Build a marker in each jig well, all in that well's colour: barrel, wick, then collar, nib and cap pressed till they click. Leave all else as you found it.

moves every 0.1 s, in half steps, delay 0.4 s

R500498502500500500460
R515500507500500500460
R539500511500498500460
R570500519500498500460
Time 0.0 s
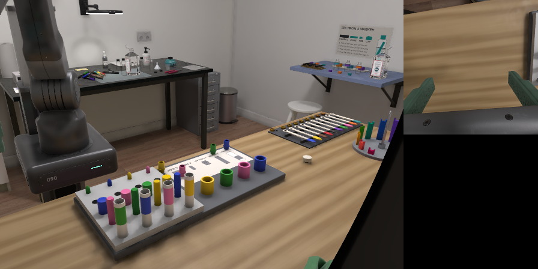C522 R398557365500600500581500558110e397454446

R594500527500498500460
R607500530500498500462
R611500532
R611502530500498498500
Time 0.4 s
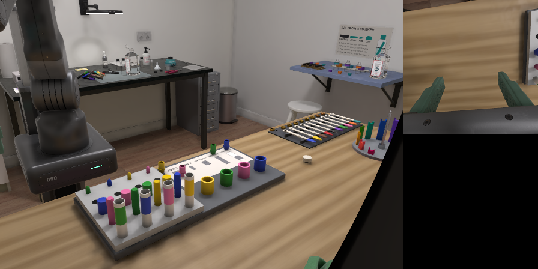C522 R403558366500600500581500559071e398454447

R611502530
R611502530500498498500
R611502532500496500500
R609502530
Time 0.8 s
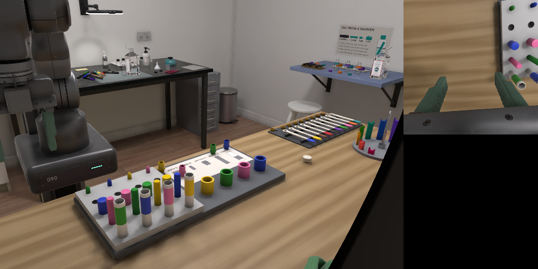C522 R426558372499600500580500560061e403454449

R604502528
R586510521500498498500
R557524516
R529524510
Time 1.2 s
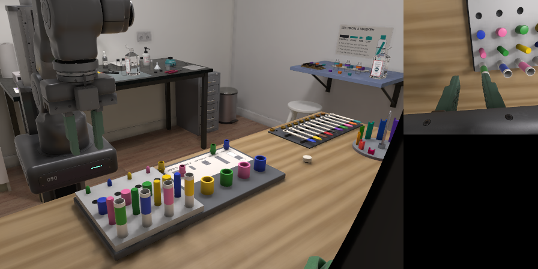C522 R450559378499600500579501561032e411455450

hold
R500500502
R498498500
hold
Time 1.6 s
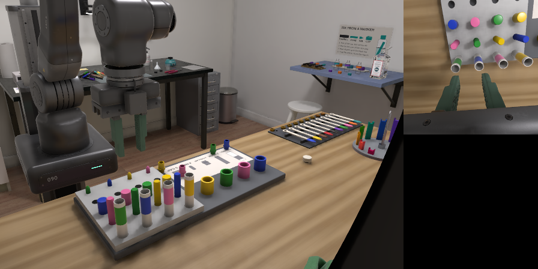C522 R466562382499600500578501562032e420457449

hold
hold
R496498502
hold
hold
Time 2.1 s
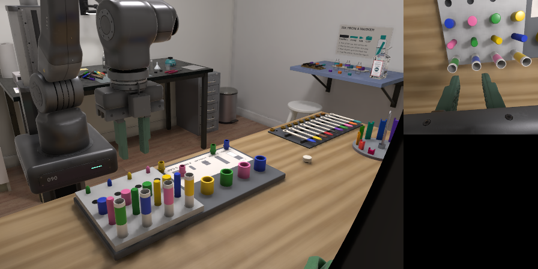C522 R467563383500600500578500562032e421458448

R498502500
R504518500
R512538501500498500500
R516564501
R516580501
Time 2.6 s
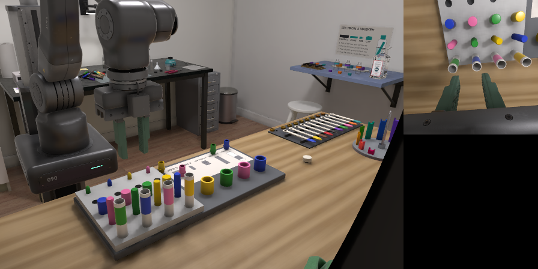C522 R467563383500600500578500562032e421458448

R510582501
R504572502
R500552502
R498534502
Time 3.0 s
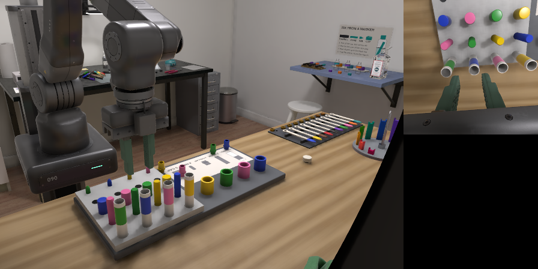C522 R469571382500600500578500563032e425460445

R498516502
hold
hold
hold
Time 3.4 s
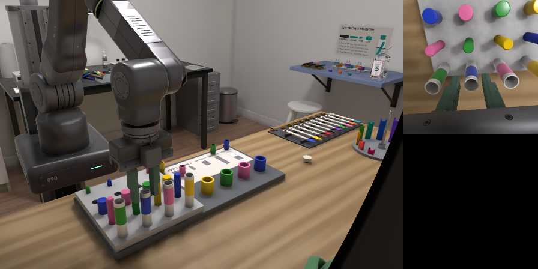C522 R471587382500600500578500563032e432465439

R500500500
R500502500500500500486
hold
hold
hold
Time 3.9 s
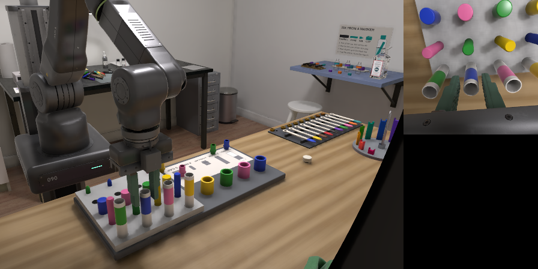C522 R471589382500600500578500563032e433466438

hold
hold
hold
R498498500500500500497
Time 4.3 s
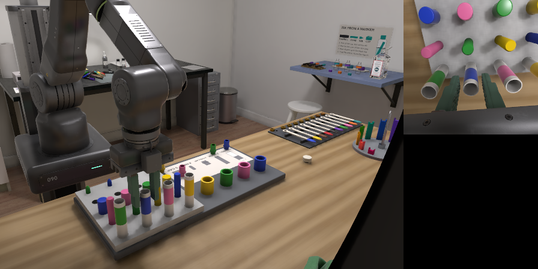C522 R471589382500600500578500563026e433467438

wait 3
R500474502
R500444502
R498416502
R500404502
R507406510
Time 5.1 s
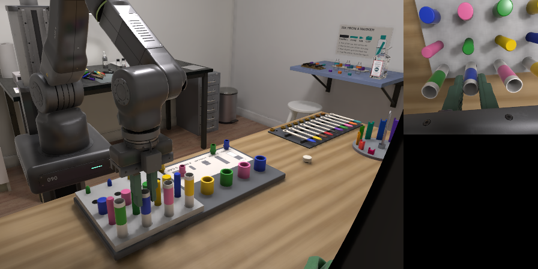C522 R471589382500600500578500563021e433467438

R518420521
R533442536
R548460548
R563478563
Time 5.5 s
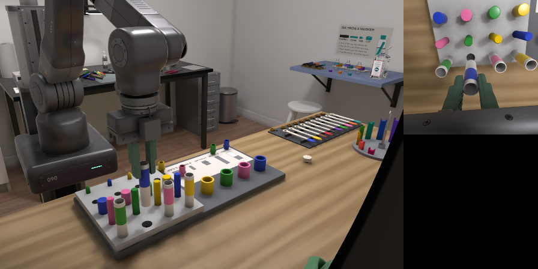C522 R471571383500600500578500563021e427461444

R574492575
R578506580
R579514582
R578516580
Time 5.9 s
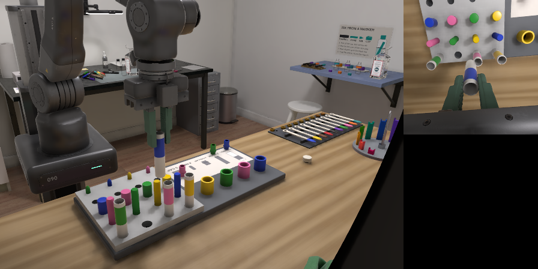C522 R478560389500600500578501563020e424458451

R578516580
R578518580
R578518580
R578518580
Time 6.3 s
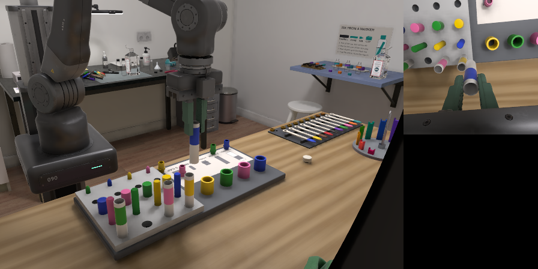C522 R497561408499600500578501563020e430459457

R578516580
R578516580
R576518578
R574524577
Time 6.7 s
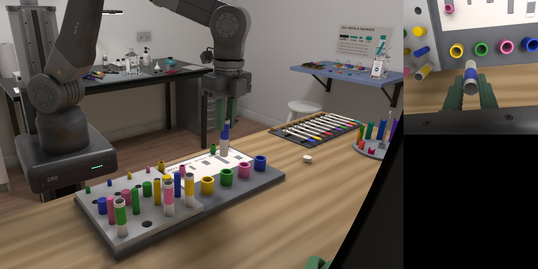C522 R515565425499600500578501563020e441463462

R568528569
R546536549
R524540526
R507526510
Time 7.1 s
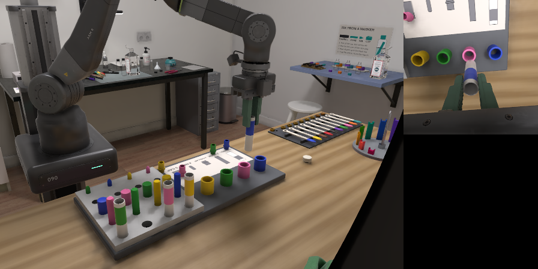C522 R532569442499600500578501563020e452469468

R500508502
hold
hold
hold
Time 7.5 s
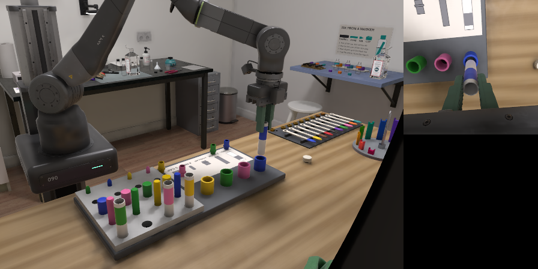C522 R542578451499600500578501563020e461476472

R496504500
R494510498
R494514498
R496518498
R498532500
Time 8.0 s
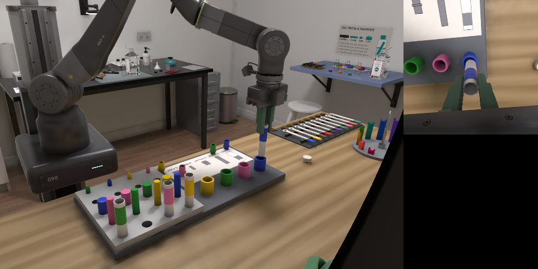C522 R542578451500600500578500563020e462477472

R498542500
R496536500
R496520500500500498533
hold
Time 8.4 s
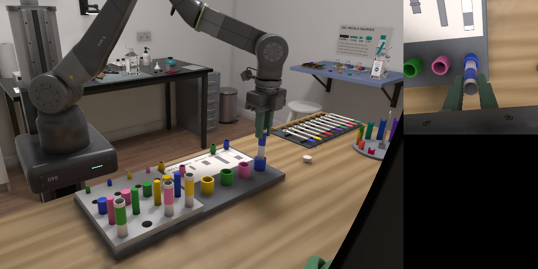C522 R541582451500600500578500563020e463478472

R498500500
hold
hold
hold
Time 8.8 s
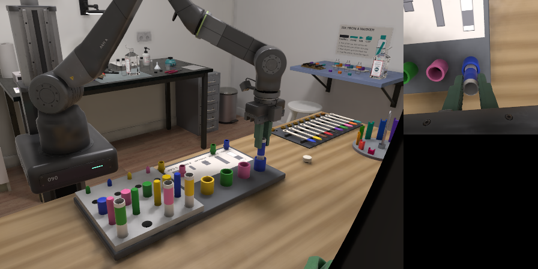C522 R541589451500600500578500563020e465480472

hold
hold
hold
R498474502
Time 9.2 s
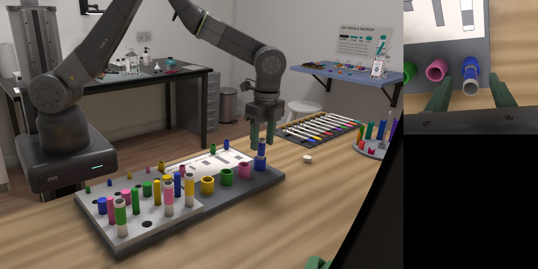C522 R541589451500600500578500563053e466480472

R496448500500500500474
R490430495
R479428486
R462436473
R447450462
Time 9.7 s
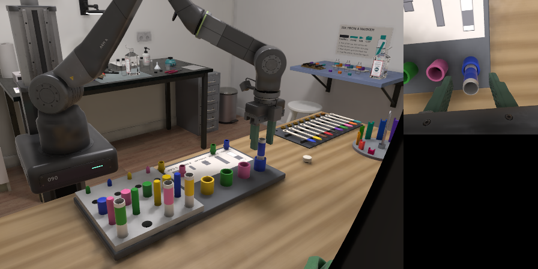C522 R541589451500600500578500563053e465480472

R432468451
R419482442
R411496437
R409504435
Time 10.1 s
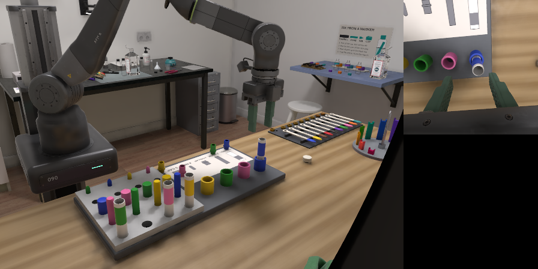C522 R538574449500600500578500563053e457473471

R409508433
R411510433
R411514433
R411520435
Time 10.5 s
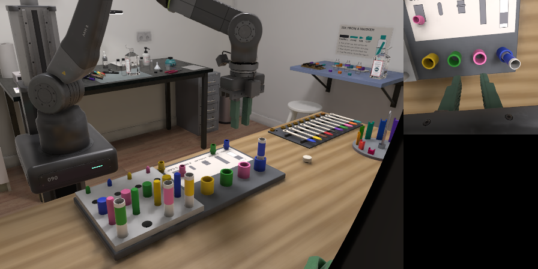C522 R521569436500600500578500563027e445465466

R419532442
R430544451
R449556464
R466562475
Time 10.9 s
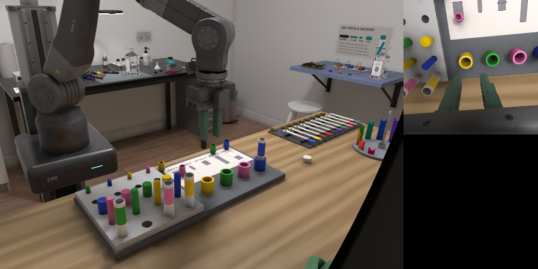C522 R502571422500600500578500563027e436461461

R481554487
R492538497
R498520500
hold
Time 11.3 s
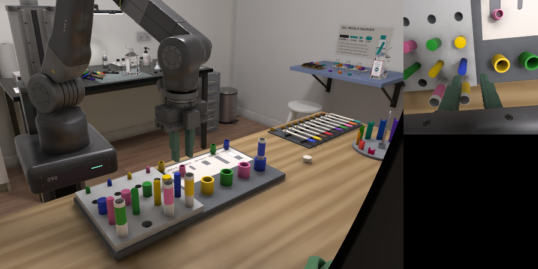C522 R487581411500600500578500563027e433461455

hold
hold
R498498502500500500485
hold
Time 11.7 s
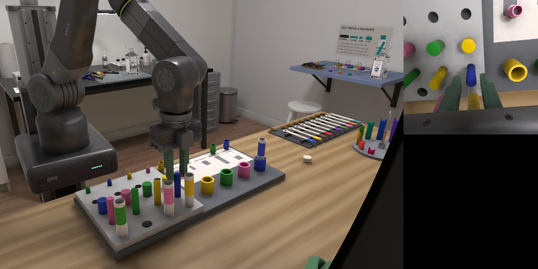C522 R485590409500600500578500563027e438464452

hold
hold
hold
hold
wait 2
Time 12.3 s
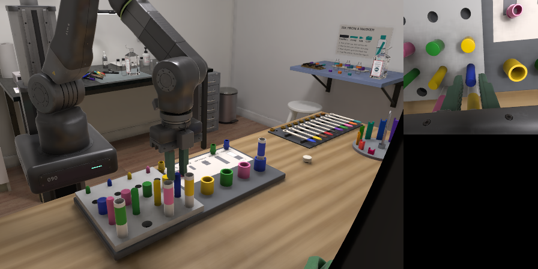C522 R485590409500600500578500563015e438464452

R498472502
R504446506
R523432518
R543432535
R566444551
R579458562
R587468567
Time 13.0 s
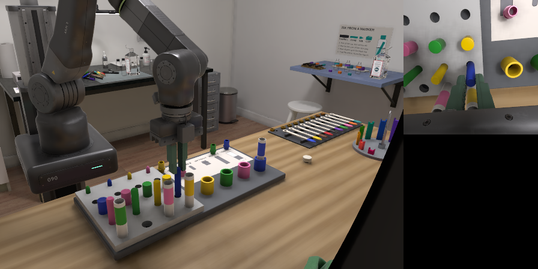C522 R485586409500600500578500563014e435462454

R588472569
R587474567
R587472567
R585472568
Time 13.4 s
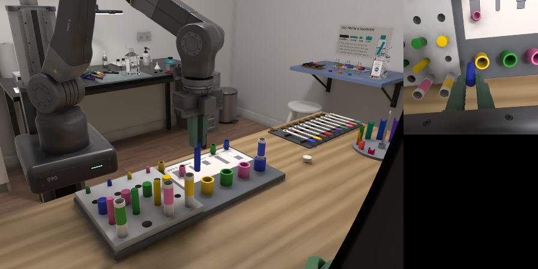C522 R499572419500600500578500563014e435461460

R585472568
R581474564
R575480556
R553496542
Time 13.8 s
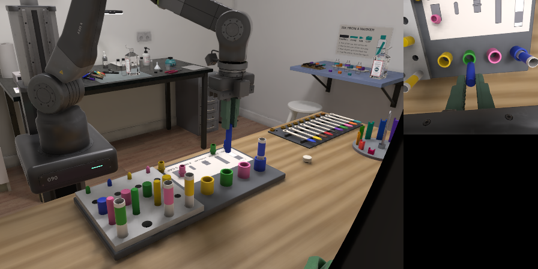C522 R518567434499600500578501563014e443464466

R532514526
R513512513
R502504504
hold
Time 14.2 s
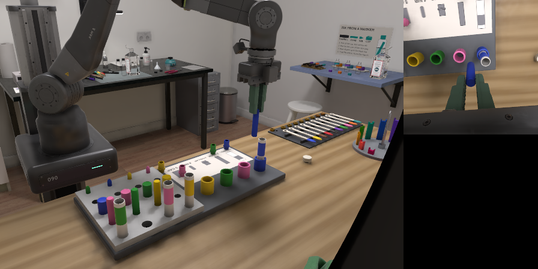C522 R536561448500600500578501563014e453470471

hold
hold
R498506500
R498512498
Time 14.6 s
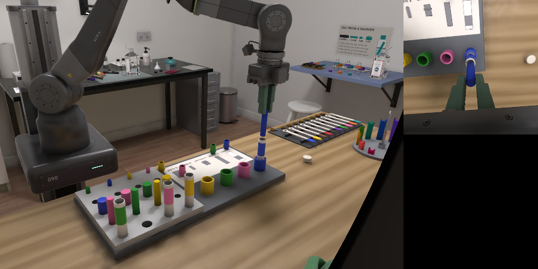C522 R541564451500600500578500563014e457473473

R498516498
R496520500
R496536500
R498552500
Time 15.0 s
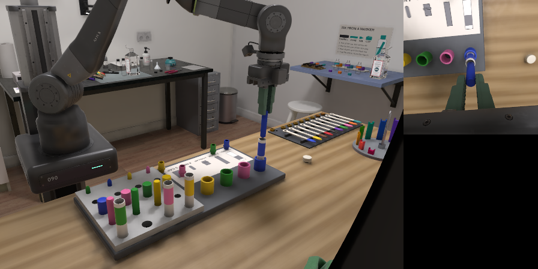C522 R541565451500600500578500563014e457473473

R498560500
R498556500
R498538500
R496520500500500500533
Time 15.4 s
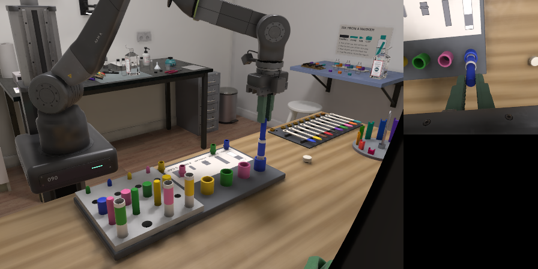C522 R541570451500600500578500563014e459474472

R496506500
R498502500
hold
hold
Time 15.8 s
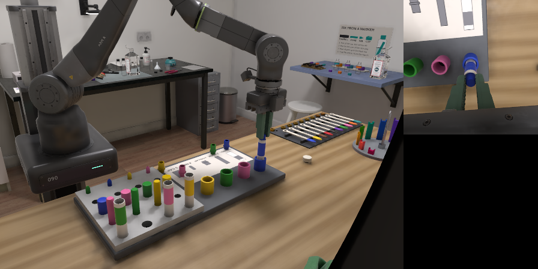C522 R541582451500600500578500563014e463478472

hold
hold
hold
R492478507500500500481
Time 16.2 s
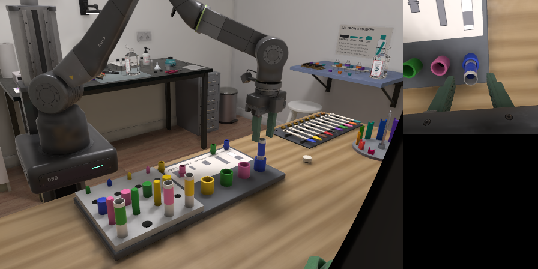C522 R541583451500600500578500563047e463478472

R487464515
R475470534
R462488553
R451510570
R444528577
R442536581
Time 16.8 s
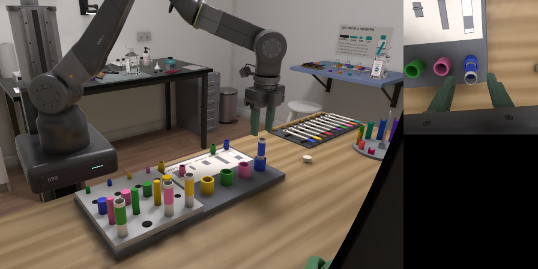C522 R540578453500600500578500563047e461476473

R444540579
R449544570
R456548560
R471546538
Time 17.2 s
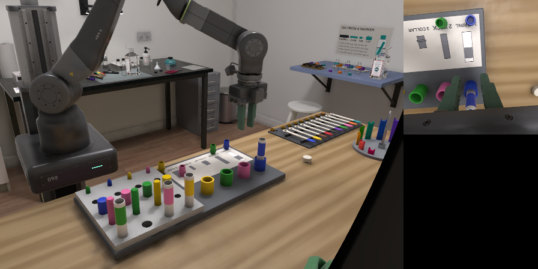C522 R531581466500600500578500563028e455471479

R485540519
R494524504
hold
hold
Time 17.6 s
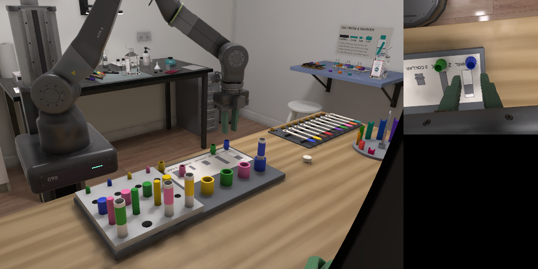C522 R520590481500600500578500563028e452470487

R498498500
R498500500
R498514500
R498528498
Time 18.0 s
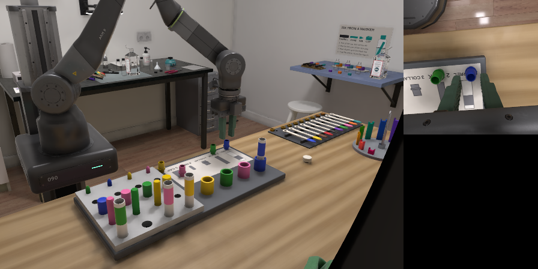C522 R519596484500600500578500563028e454471489

R500530498
R500522498
R498512500
hold
hold
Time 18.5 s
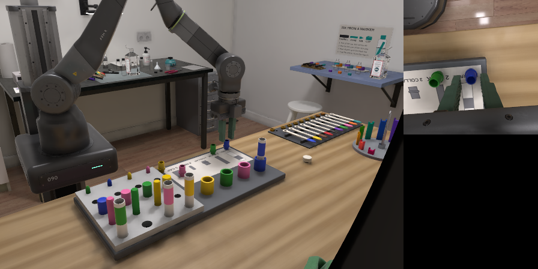C522 R519599484499600500578500563028e456473489

R498498498500500498480
hold
hold
R500498500
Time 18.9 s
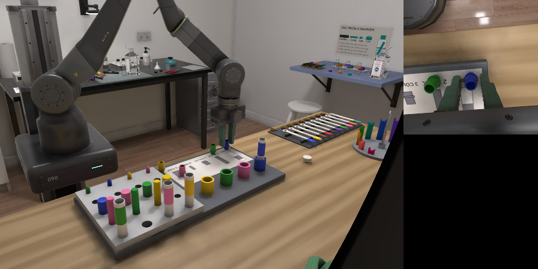C522 R519603484499600500578500563028e458474489

hold
hold
hold
hold
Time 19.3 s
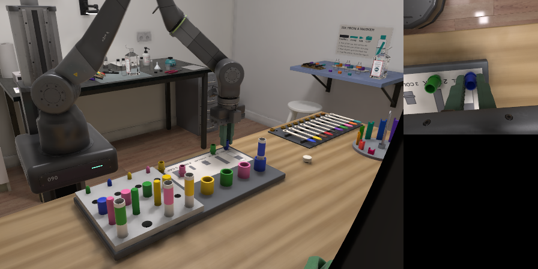C522 R519603484500600500578500563017e458474489

R500474496
R505450490
R518432471
R530426452
R543428434
R550436424
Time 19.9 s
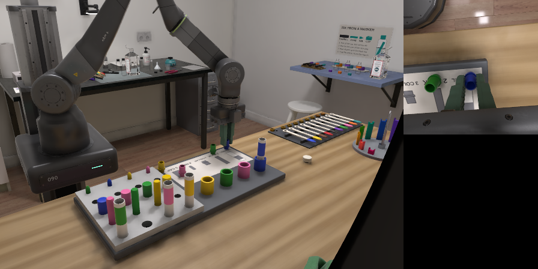C522 R519602484500600500578500563016e457473489

R554444420
R552448422
R547456428
R539472439
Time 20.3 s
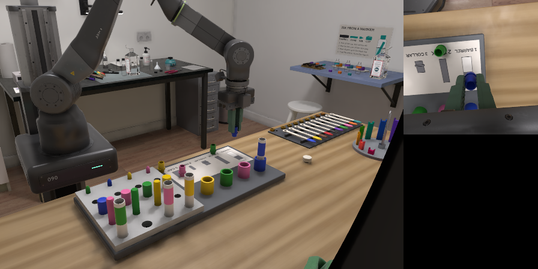C522 R524588476500600500578500563016e453470483

R527498458
R514518475
R505516490
hold
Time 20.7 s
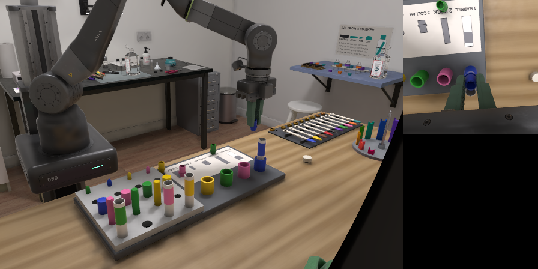C522 R537575457500600500578500563016e457472475

hold
hold
R498506500
R498512500
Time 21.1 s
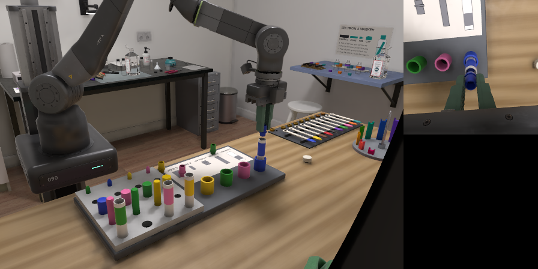C522 R541576451500600500578500563016e461476472

R496516500
R496516500
R498518500
R498520500
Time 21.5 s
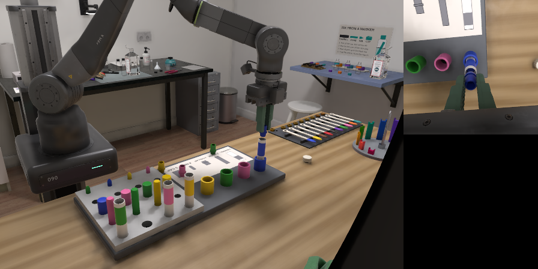C522 R541577451500600500578500563016e461476472

R498516500
R496520500
hold
hold
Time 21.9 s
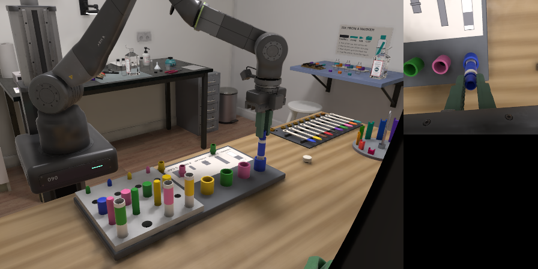C522 R541581451500600500578500563016e463478472

R496528500
R496532500
R496534500
hold
hold
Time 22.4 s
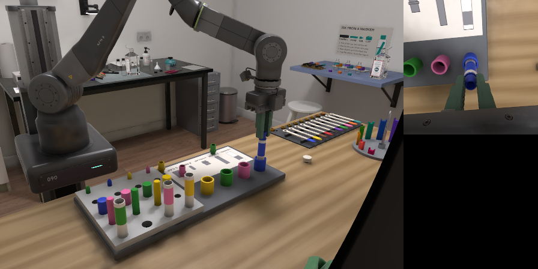C522 R541581451501600500578499563016e463478472

hold
R498516500
R496502500500500502533
R498498500500500502500
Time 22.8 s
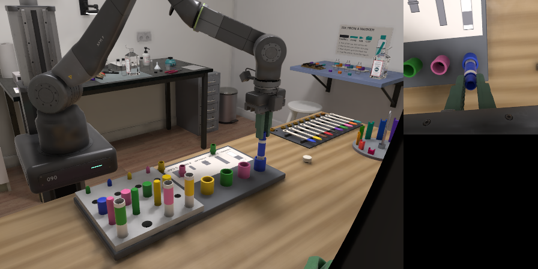C522 R541582451501600500578499563016e463478472

hold
hold
hold
hold
hold
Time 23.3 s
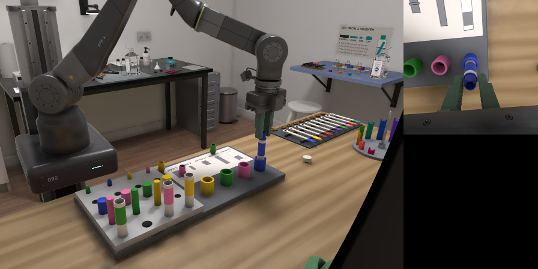C522 R541582451500600500578500563034e463478472

hold
R494472498
R490446497500500500473
R471436492
R451446486
R426462478
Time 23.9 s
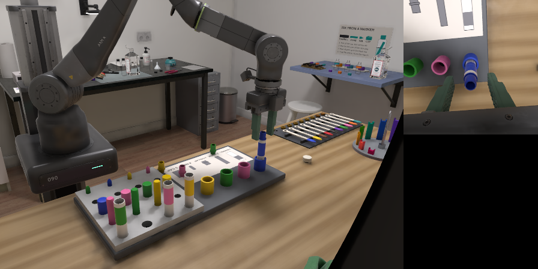C522 R541581451500600500578500563049e463478472

R408484473
R395504468
R391516466
R391522466
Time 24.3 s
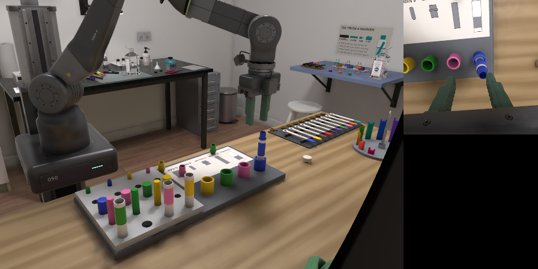C522 R536570449500600500578500563045e455471472

R391522466
R391522466
R391524466
R391524466
